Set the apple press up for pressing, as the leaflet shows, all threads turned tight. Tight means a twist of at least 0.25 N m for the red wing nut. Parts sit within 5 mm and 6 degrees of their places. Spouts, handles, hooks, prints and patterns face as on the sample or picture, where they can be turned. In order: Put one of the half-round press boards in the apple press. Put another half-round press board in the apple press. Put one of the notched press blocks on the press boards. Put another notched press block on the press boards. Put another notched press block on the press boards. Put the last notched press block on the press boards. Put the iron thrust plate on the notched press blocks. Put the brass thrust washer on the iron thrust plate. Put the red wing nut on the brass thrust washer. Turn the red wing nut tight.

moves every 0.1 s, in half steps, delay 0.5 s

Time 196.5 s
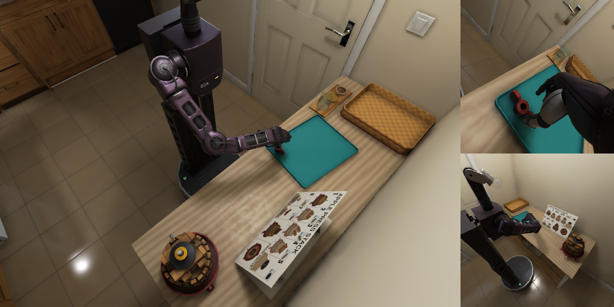C558 R553743424500600501560500580030t513510604i513569605m505537562r491534555l482533550e479686386

hold
hold
R500500500
hold
R500500500
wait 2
R504518505
R507536508
R506544510500498500500e512506523
R503540504e514500517
R502532501e508502514
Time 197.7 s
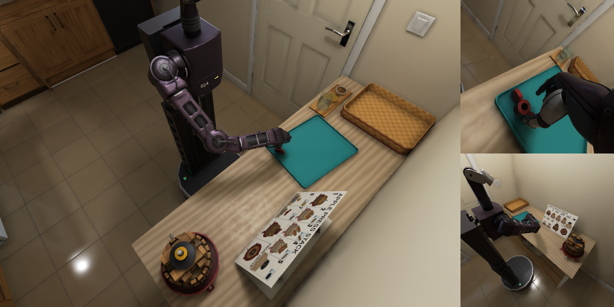C558 R553745424500600500558500581030t513510604i513569605m505537562r491534555l482533550e480686387

R500524500e504506514
R499514502e501504507
hold
hold
hold
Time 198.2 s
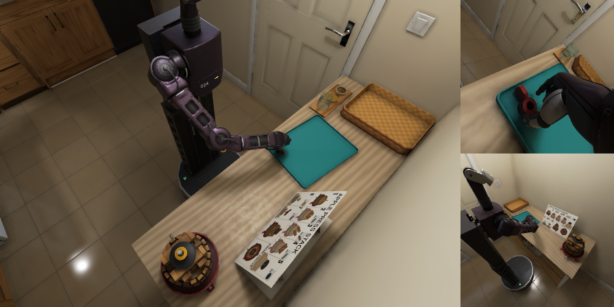C558 R555754425500600500558500582030t513510604i513569605m505537562r491534555l482533550e483688392

Rt500512500i500488500
hold
Rt500512500i500488500
Rt500501500i500498500
Rt500508498i501490497m500500499r500500499l500500498
Rt501517495i502482494m500500497r500500497l501500498
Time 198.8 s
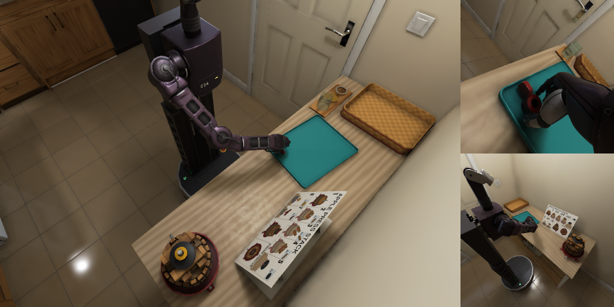C558 R554756425500600500558500582030t513510604i513568605m505537562r491534555l482533550e483688393

Rt502521494i503479493
Rt502523493i503479493m500500497l501501498
Rm500500497r500500498l501500498
Rr500500498
Rm500500497r500500498l500500498
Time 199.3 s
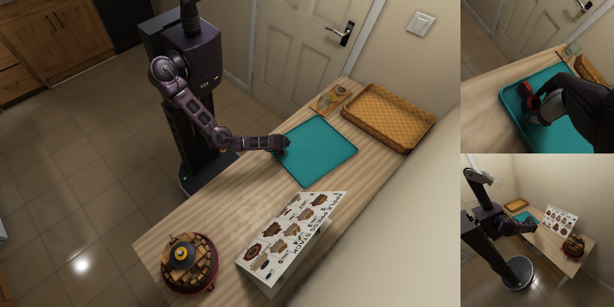C558 R554756424500600500558500582017t513518604i513559605m505537561r491534554l482533549e483688393

hold
Rm500500498r500500498l500500498
R499498502
R499488502m500501498r500501498l500500498
R500478500
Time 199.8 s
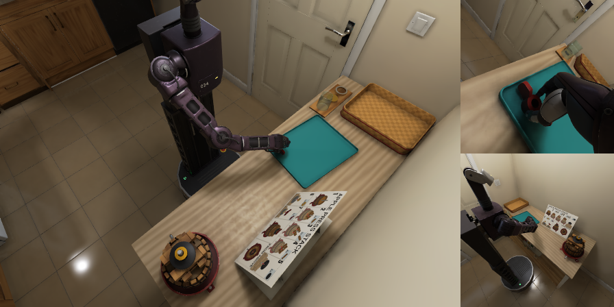C558 R554756425500600500558500582016t513519604i512559605m505537556r492534551l482533546e483688393

R500476500
R499478502
R499484502m500500499r500501499l500501499
hold
hold
hold
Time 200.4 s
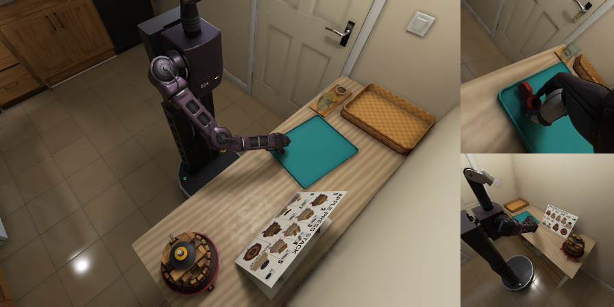C558 R554753424500600500558500582016t513519604i512559605m505538553r492535548l482533543e482687391

R501494503
R501480503e500482500
R499464502e499464497
R499450502e498454495
R499448502e498456495
R499452502e499458497
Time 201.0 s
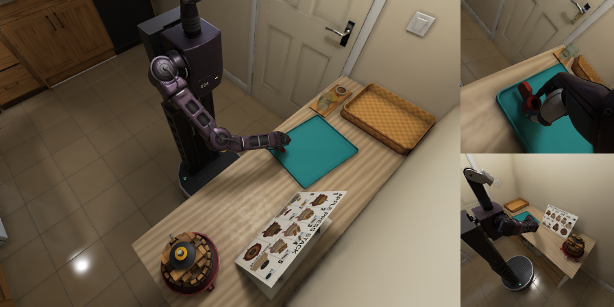C558 R554751424500600500558500582016t513519604i512559605m505538552r492536547l482534543e482687390

R499460502e500458500
R499470502e502462505
Re501478507
hold
hold
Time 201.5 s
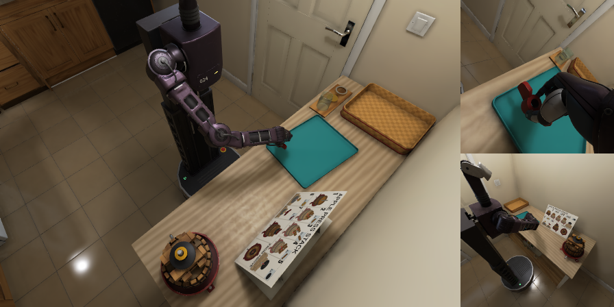C558 R554741425500600500558500582016t513519604i512559605m505538552r492536547l482534543e482676389

hold
hold
hold
B500497498
B501488492
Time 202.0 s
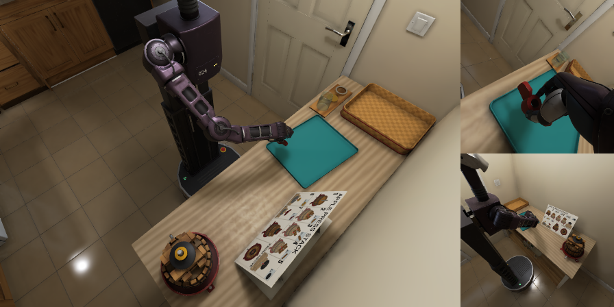C558 R554736425500600500558500582016t513519604i512559605m505538552r492536547l482534543e482672390

B503475484
B504463476
B505453470
B505446466
Rt501522493l500501500 B505441463
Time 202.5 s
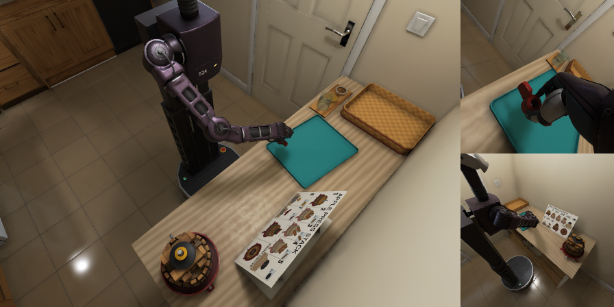C558 R553736423499600500559500581016t513519604i512559605m505538552r492536547l482534543e480672388

B505440461
B505443463
B505447466
B505452469
B504461475
